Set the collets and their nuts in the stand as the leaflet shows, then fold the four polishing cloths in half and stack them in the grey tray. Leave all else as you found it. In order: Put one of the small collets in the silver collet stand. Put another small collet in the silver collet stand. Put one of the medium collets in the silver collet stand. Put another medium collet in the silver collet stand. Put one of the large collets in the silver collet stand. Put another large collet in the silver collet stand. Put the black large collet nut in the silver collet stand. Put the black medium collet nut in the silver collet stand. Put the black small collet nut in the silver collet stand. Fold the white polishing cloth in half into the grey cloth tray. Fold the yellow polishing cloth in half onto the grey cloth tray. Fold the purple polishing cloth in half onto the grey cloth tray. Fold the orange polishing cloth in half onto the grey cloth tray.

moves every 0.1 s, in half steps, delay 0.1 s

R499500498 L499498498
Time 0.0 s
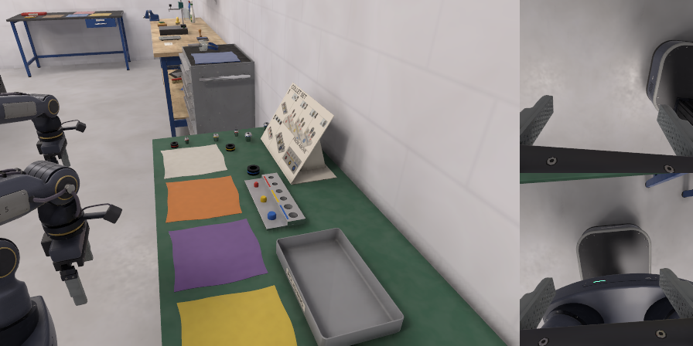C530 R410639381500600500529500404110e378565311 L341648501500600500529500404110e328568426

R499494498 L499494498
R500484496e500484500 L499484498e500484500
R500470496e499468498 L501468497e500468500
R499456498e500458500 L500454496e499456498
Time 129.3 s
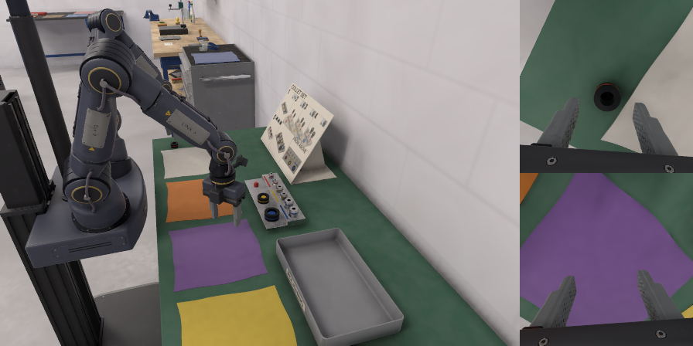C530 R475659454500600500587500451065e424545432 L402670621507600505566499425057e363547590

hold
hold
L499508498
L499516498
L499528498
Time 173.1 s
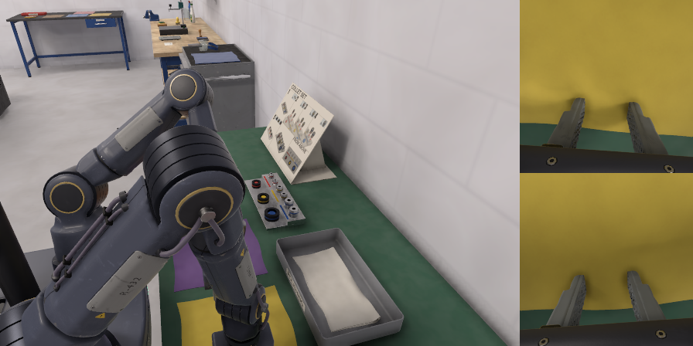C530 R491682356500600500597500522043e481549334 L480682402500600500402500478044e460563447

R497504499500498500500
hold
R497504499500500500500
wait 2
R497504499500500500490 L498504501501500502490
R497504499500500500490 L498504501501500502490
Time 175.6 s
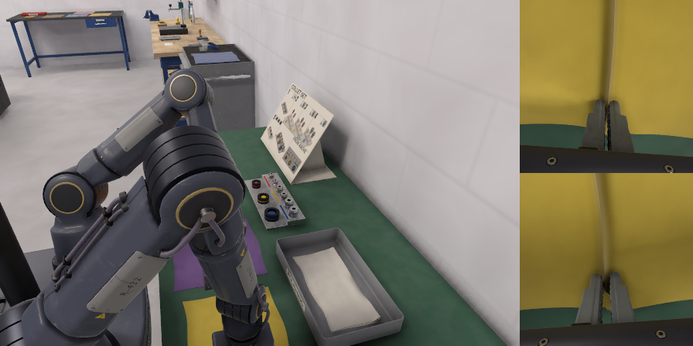C530 R491682356500600499597500523008e481549334 L480682402500600500402500478003e460563447

hold
L498504501
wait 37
R498502501
hold
hold
hold
hold
hold
R498504501
hold
L498502501
hold
R498502501 L498504501
hold
hold
hold
hold
hold
R498502501502500499497
hold
R500504500
hold
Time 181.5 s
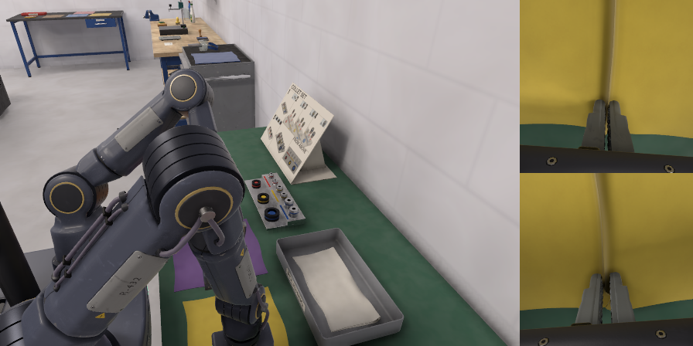C530 R491682356500600500597500523006e481549334 L480682402500600500402500478003e460563447

R497502499
R497502499500500500504
R497500499 L497500499
hold
hold
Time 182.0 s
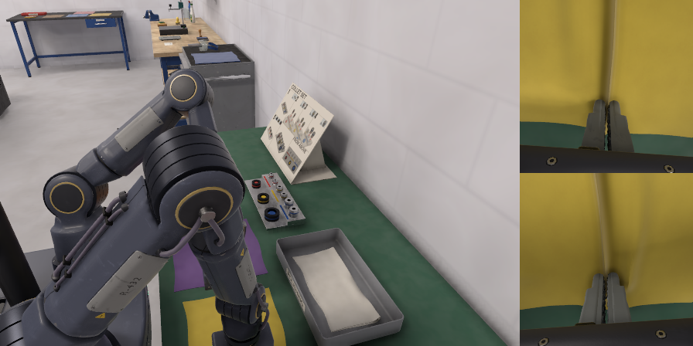C530 R491682356500600500597500523003e481549334 L480682402500600500403500478003e460563447

hold
L500500500
R500500500500500500495
hold
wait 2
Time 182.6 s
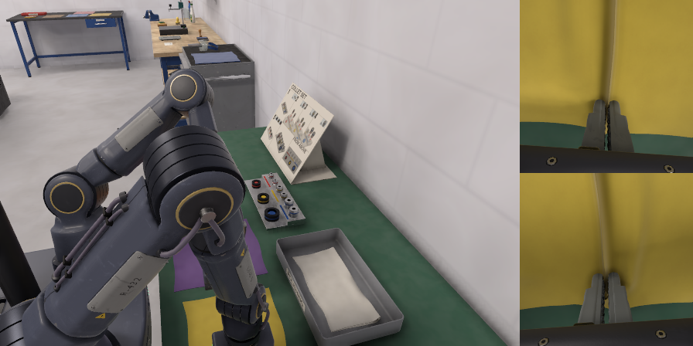C530 R491682356500600500597500523004e481549333 L480682402500600500403500478003e460563447

hold
R497500499
hold
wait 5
R497488499 L497488499
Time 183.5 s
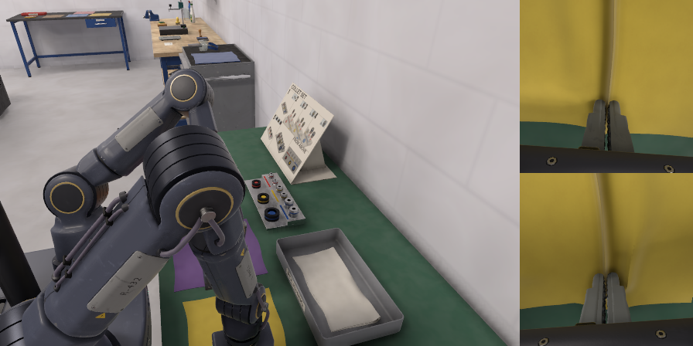C530 R491682356500600500597500523002e481549334 L480682402500600500403500478003e460563447

R497474499 L497474499
R499458498 L497460499
R499448498 L498450501
R497444499 L497446502
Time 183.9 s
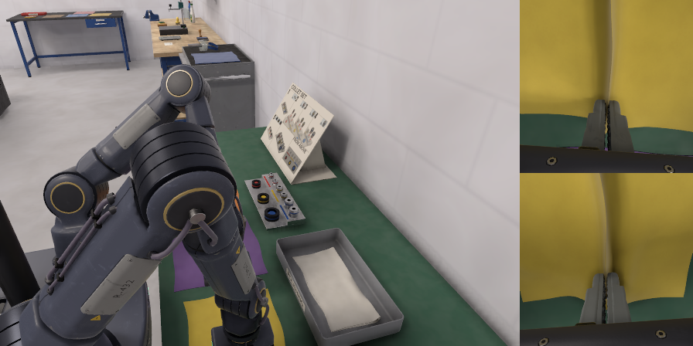C530 R491676356500600500597500523002e476544327 L481676402500600500403500478003e455558449

R498444501 L496444500
R499444498 L497444499
R499444498 L498444501
R498444501 L499446503
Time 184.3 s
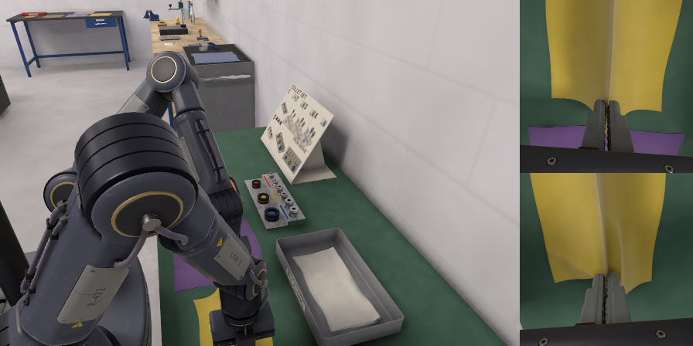C530 R491665356500600500597500523002e470540320 L480665402500600500403500478003e450554451

R500446504500500500500 L500446504
R506450510 L504450509500498500500
R514456517500498500500 L509454518
R518462524 L512462523500498500500
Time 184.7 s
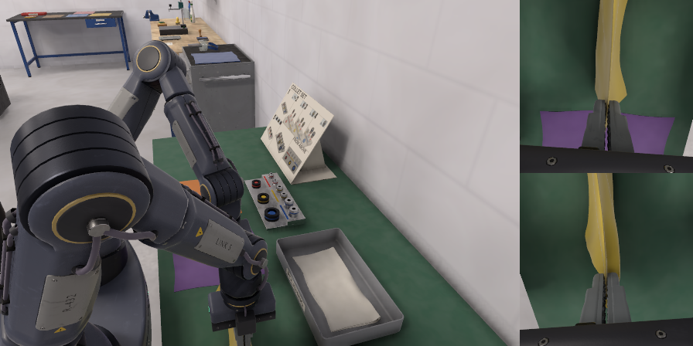C530 R492653357500600500597500523002e461536314 L481653403500600500403500477003e441548454

R518470524500498500500 L513468525500498500500
R513478520 L511476521500498500500
R509486513 L507484515
R503492505
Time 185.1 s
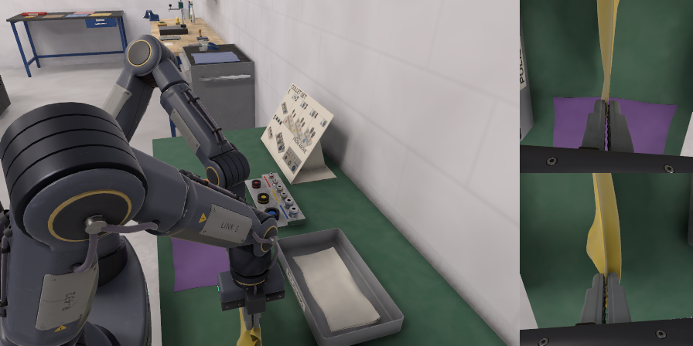C530 R496647362500600500597500524002e461536315 L484647408500600500403500476003e438547456

R500496500 L501498502
hold
hold
hold
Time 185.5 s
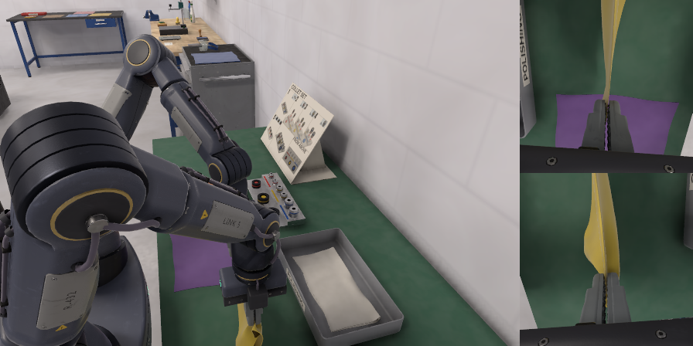C530 R496647362500600500597500524002e461536315 L485647408500600500403500476003e438547456

hold
hold
hold
hold
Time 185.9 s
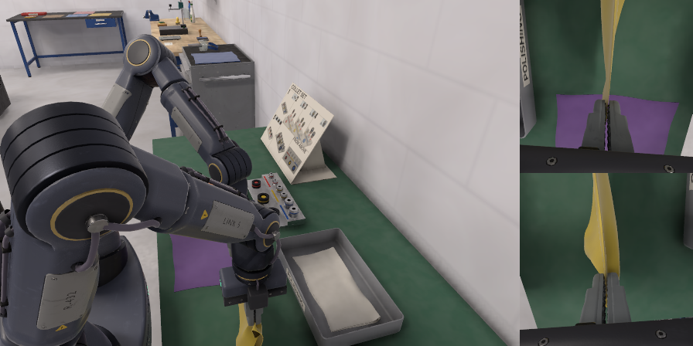C530 R496647362500600500597500524002e461536315 L485647408500600500403500476003e438547456

hold
hold
hold
hold
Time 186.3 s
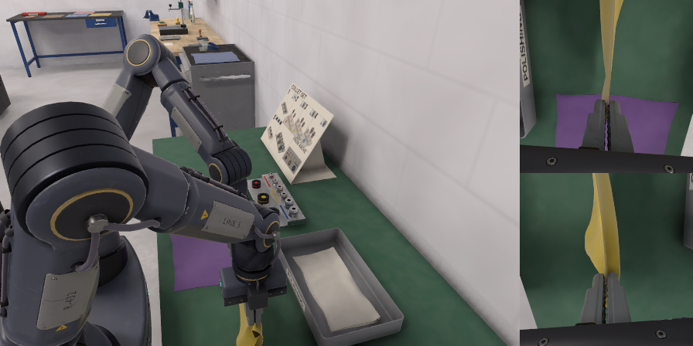C530 R496647362500600500597500524002e461536315 L485647408500600500403500476003e438547456

hold
hold
hold
hold
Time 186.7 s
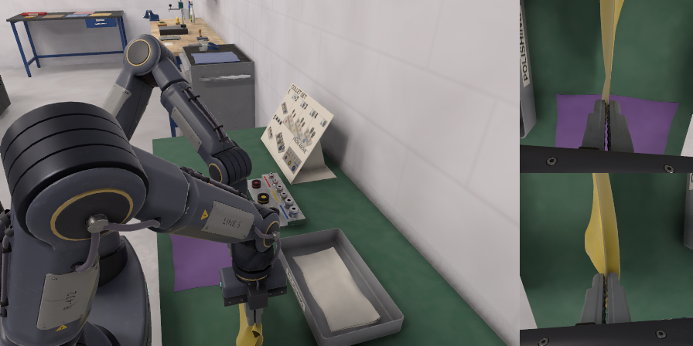C530 R496647362500600500597500524002e461536315 L485647408500600500403500476003e438547456

hold
R505500508 L505498508
R515500516500498500500 L514498517500498500500
R525498524 L525498527
R529498531 L529498531
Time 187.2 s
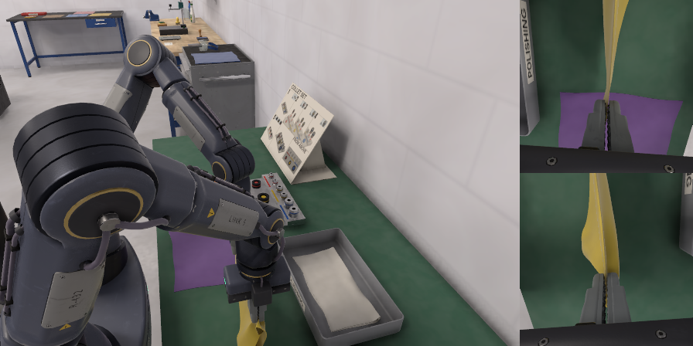C530 R499647365500600500597500525002e464537317 L488647411500600500403500475003e438548457

R534498535499498498500 L532500534e509516518
R534500535 L534500538502498499500
R535500537 L534498538
R534498535 L533498536500498500500
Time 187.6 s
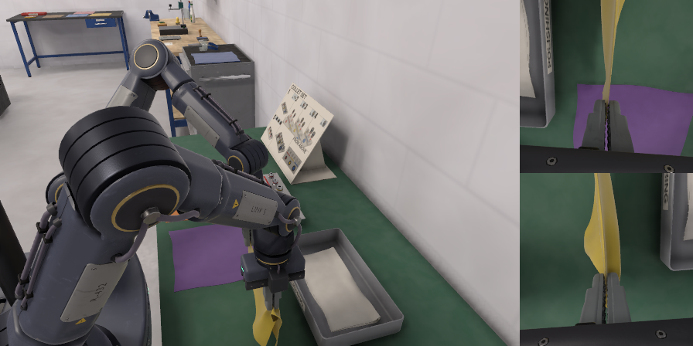C530 R507647373500600500597500526002e470540323 L495647419500600500403500474003e440551460

R534498535500498500500 L533498536500498500500
R536498534 L536498534
R538500530 L538500530
R541502523 L540502525
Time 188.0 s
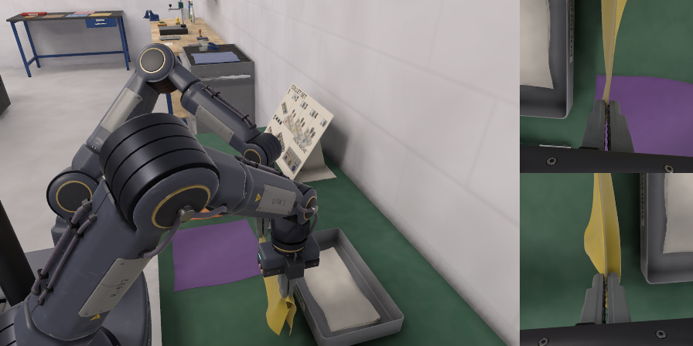C530 R514647380500600500596500527002e474543327 L502647425500600500404500473003e441553462

R543504520 L543502520502498499500
R546504516 L545504514
R548502512 L548504512
R546504513 L546504513
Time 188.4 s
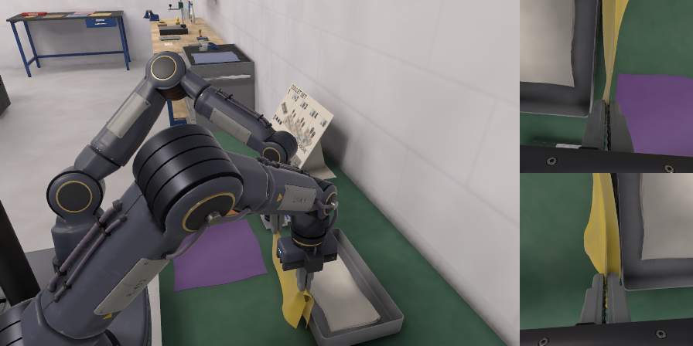C530 R525648384500600500596500527002e481549332 L513648430500600500404500472003e448558462

R545508514 L544508512500500500500
R542512513 L541514512
R541520512 L538522511
R540526510 L538526511
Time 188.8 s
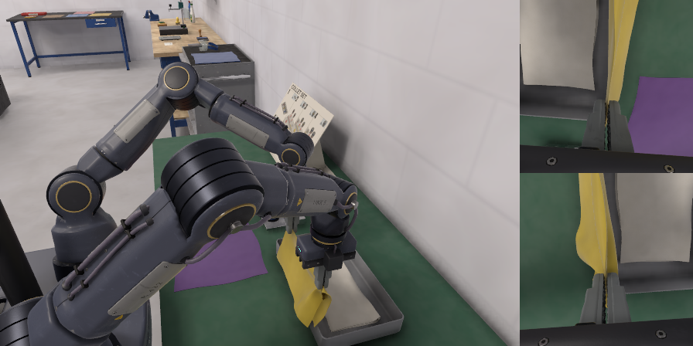C530 R533650387500600500596500527002e485553335 L521650432500600500404500472003e452563461

R537530510 L538530511
R537530510 L535530511
R537532510 L535530511
R537532510 L535530511
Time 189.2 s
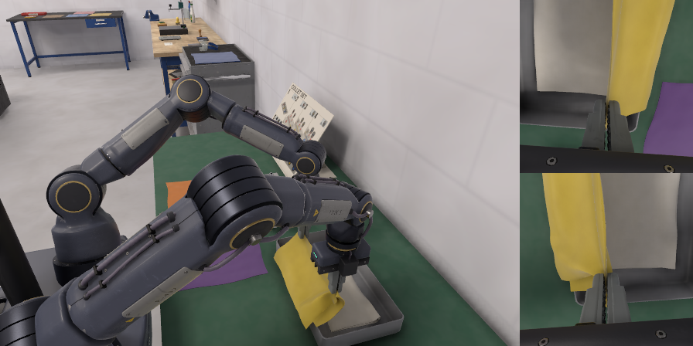C530 R543657389499600500596501527002e492563340 L530657435500600500404500473003e460572459

R534532509 L534532509
R531532508 L533534510
R531536508 L530536509e525548494
R530538509 L528538510
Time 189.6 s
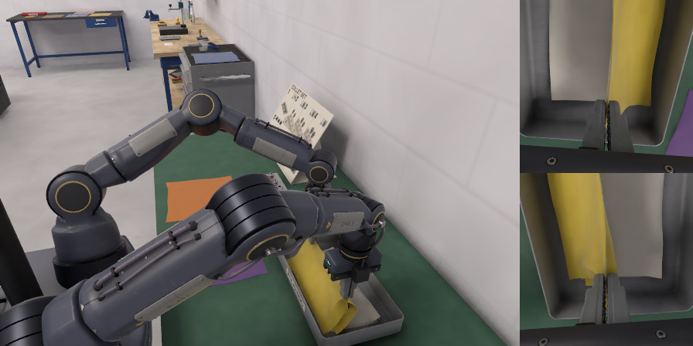C530 R550665391500600500596500527002e497572344 L537665437500600500404500473003e466580457

R529538508 L527538509
R528538506 L526538507
R530538507 L529536508
R531532508 L531532511
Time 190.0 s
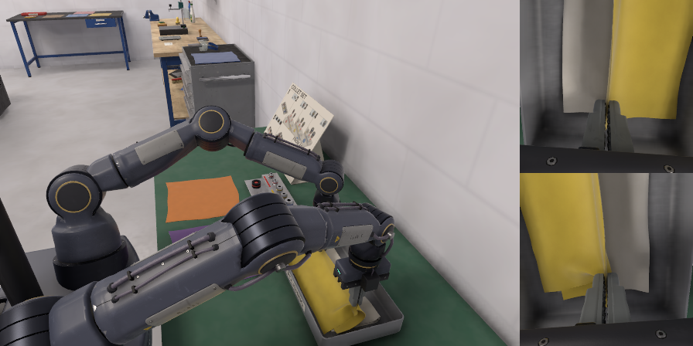C530 R557673393499600500596501527002e501582348 L544673439500600500404500473003e470590454

R531526508 L531526511
R529520508 L529520508
R522514505 L522512505
R515508505 L515508505
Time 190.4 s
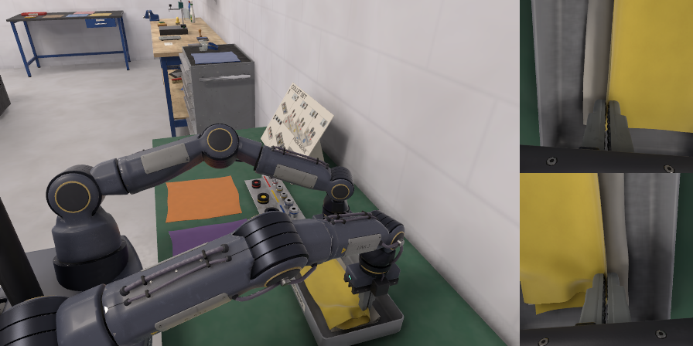C530 R563678395500600500596500527002e502593352 L550678441500600500404500472003e474599449

R507504503 L507504503
hold
hold
hold
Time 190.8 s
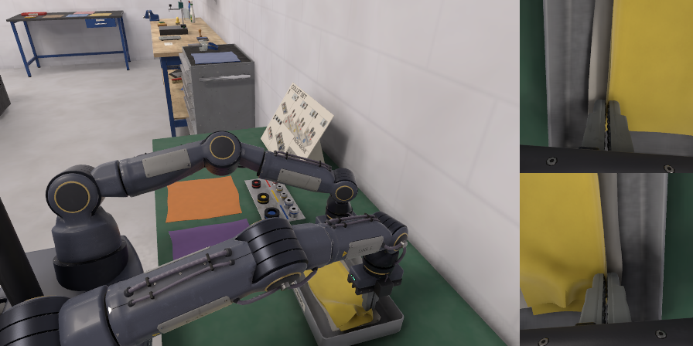C530 R564679396500600500596500527002e503595353 L551679441500600500404500473003e475601447

hold
R496498498500498500530
hold
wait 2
R497498499
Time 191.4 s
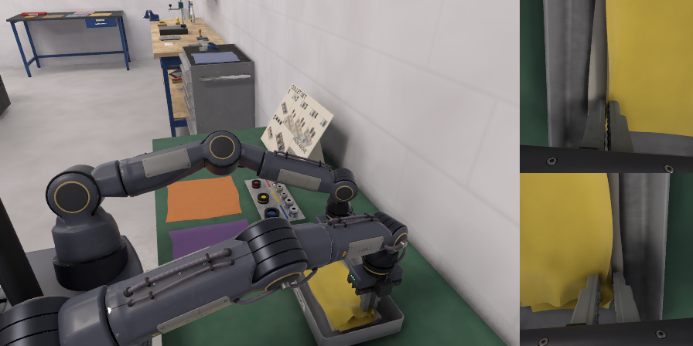C530 R564679395500600500596500528028e503595353 L551679441500600500404500472003e475600447

hold
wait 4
L497498499500500500525
hold
hold
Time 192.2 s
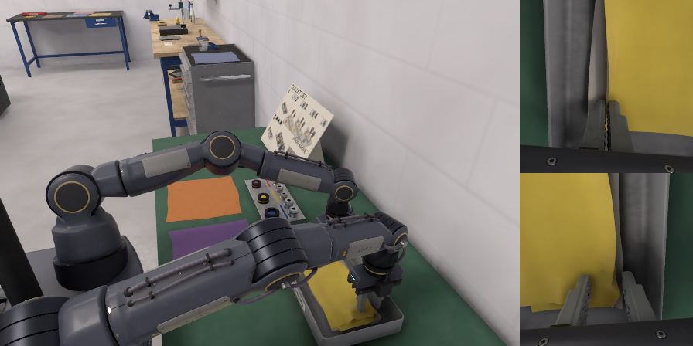C530 R564679396500600500596500528032e503595353 L551679441500600500404500472004e475601447

hold
hold
hold
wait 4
R497486499499502498500 L497484499
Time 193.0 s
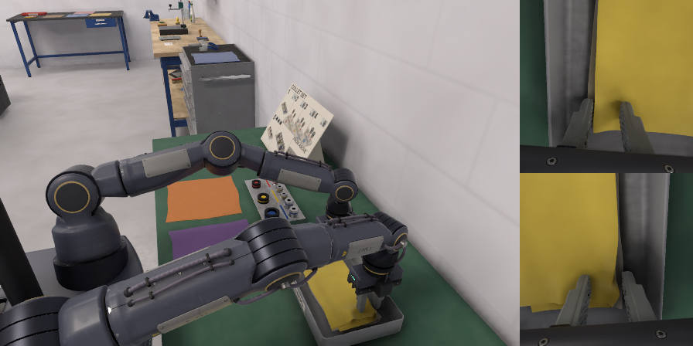C530 R564679396500600500596500528032e503595353 L551679441500600500404500472028e475601447

R497470499 L494470499
R492454498 L489454498
R485446495 L483446496500502500500
R480444494 L480444494
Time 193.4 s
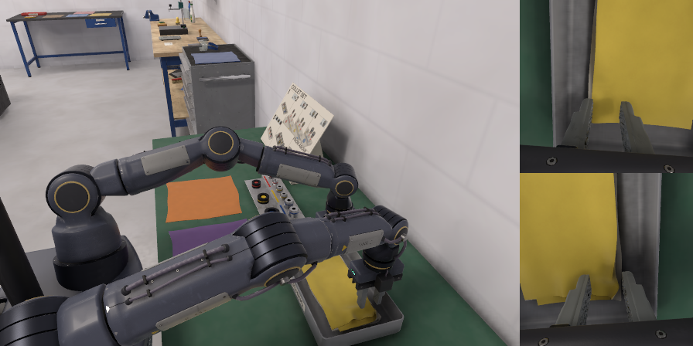C530 R564672395500600499596500527032e501588352 L551672441500600500404500473028e473594449

R477452494 L478454492
R480466494 L482466495
R486476497 L486476497
R492488498 L492486498
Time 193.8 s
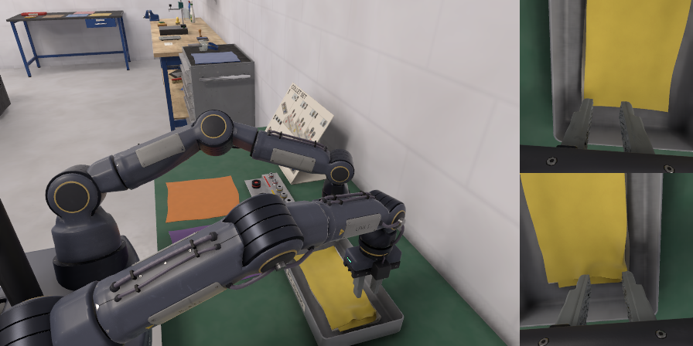C530 R560663394501600499596500527032e499580349 L547663440500600500404500473028e471587451

R496494498 L494494499
hold
hold
R493506497502500499468
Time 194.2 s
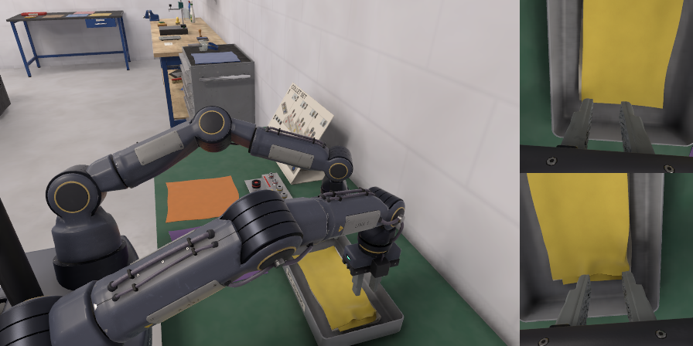C530 R559662394500600499596500527032e499580349 L546662440500600500404500473028e470586452

R488512493
R485520488
R483526485
R480530484501500502500
